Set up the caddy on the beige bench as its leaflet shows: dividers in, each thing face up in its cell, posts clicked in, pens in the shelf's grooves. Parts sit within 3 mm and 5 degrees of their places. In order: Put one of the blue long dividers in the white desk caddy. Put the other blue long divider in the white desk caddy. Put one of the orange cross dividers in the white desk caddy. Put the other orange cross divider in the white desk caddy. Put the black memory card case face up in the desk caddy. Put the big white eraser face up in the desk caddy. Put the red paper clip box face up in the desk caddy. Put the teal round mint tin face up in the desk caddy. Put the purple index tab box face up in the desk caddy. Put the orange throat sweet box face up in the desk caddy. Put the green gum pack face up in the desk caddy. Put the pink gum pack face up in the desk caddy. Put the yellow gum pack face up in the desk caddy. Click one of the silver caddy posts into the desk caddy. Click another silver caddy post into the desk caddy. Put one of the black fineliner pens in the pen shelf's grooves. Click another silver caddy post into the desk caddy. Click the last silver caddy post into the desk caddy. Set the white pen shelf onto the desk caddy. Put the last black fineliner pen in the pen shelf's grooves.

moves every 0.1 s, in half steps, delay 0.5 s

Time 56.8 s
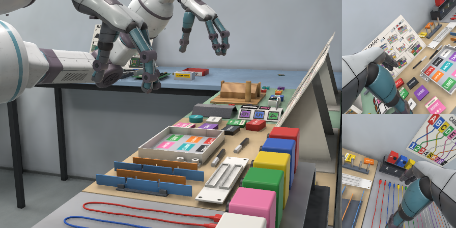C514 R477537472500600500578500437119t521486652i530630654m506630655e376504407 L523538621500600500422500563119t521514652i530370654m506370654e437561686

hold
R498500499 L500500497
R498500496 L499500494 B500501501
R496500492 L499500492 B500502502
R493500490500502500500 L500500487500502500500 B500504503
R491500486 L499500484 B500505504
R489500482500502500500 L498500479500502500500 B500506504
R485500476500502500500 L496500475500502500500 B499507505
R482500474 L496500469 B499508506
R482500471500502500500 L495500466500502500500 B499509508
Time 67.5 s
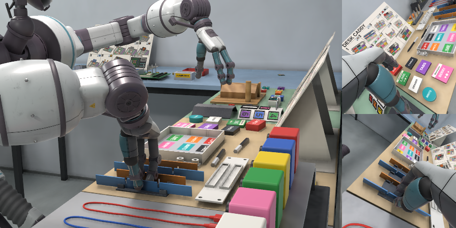C514 R482596493500600500535500594000t522547653i530567655m505568655e370547433 L533565647500600501444499583119t521514652i530370654m506370654e451532756

R509452532501518498500
R516460559498534499500
R523476587498548499500e514482501
R526488602500558497500e526476505
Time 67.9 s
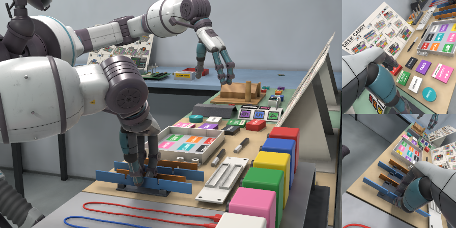C514 R482593493500600500535500594000t522548652i529566654m506567655e371547433 L533565646500600501444499583119t521514652i530370654m506370654e451532756

R527494608500560497500
R527494608500560497500
R527496608500560497500
R527496608500560497500e590482523
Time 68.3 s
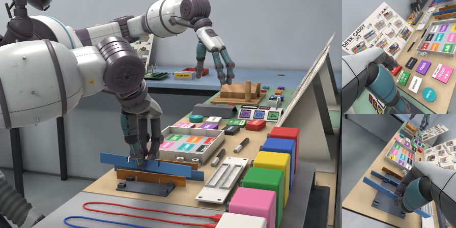C514 R483585499500600500546500589000t522548652i529566655m506566655e372544433 L533565646500600501444499583119t521514652i530370654m506370654e451532756

R528494610498562496500e612476534
R528494613498562496500e633472552
R530494614498562496500e649474568
R531494613498562499500e659472588
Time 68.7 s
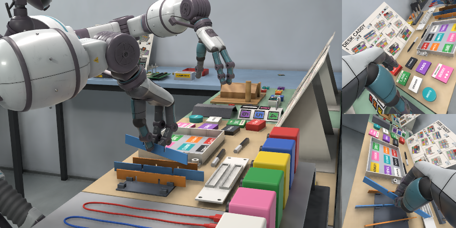C514 R489583519500600498578501563000t522548652i529566655m506566655e380540434 L533565647500600501444499583119t521514652i530370654m506370654e451532756

R528498610497562500500e661474605
R528498606496560499500e653474616
R523508590496550499500e624484608
R517520568496538499500e591494588
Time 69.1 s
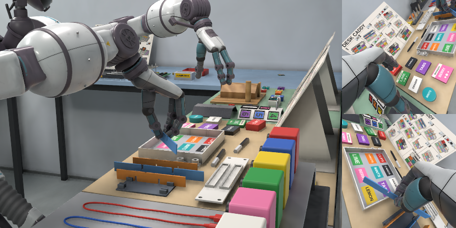C514 R494582541500600498597501525000t522548652i529566655m506566655e402536441 L533565646500600501444499583119t521514652i530370654m506370654e451532755

R510530537498522499500e551504553
R504530515498508499500e524514525
R500520500e505512504
hold
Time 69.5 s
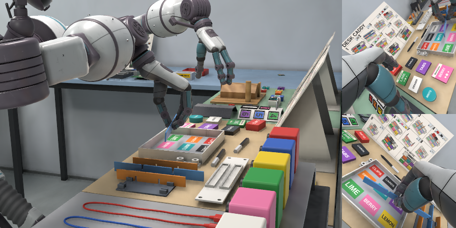C514 R500581562499600497598501483000t522548652i529566655m506566655e433531459 L533565646500600501444499583119t521514652i530370654m506370654e451532755

R500500500
hold
hold
R499504502498500496500
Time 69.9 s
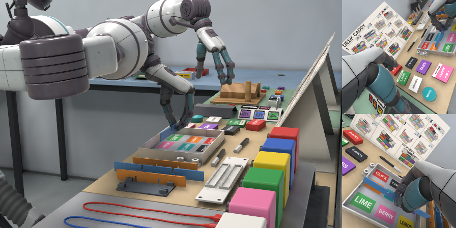C514 R503586571499600496594500465000t522548652i529566655m506566655e445531471 L533565647500600501444499583119t521514652i530370654m506370654e451532756

R498508503494498491500
R498512503494496491500
R500514503498496493500
R500514503
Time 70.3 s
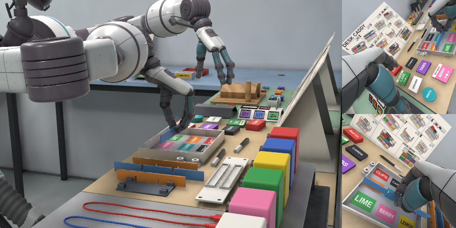C514 R503587571499600496594500465000t522548652i529566655m506566655e445532471 L533565647500600501444499583119t521514652i530370654m506370654e451532756

R500514503501500498500
R500514500504500498500
R500518500507500498500
R500524500
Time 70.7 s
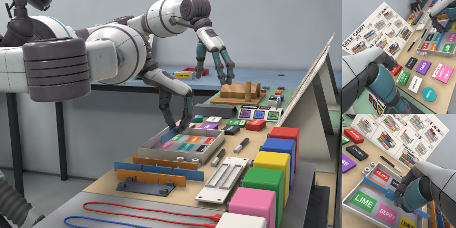C514 R503588572503600493594495467000t522548652i529566655m506566655e446532472 L533565647500600501444499583119t521514652i530370654m506370654e451532756

R500528500e498512496
R499522502
hold
R499502502
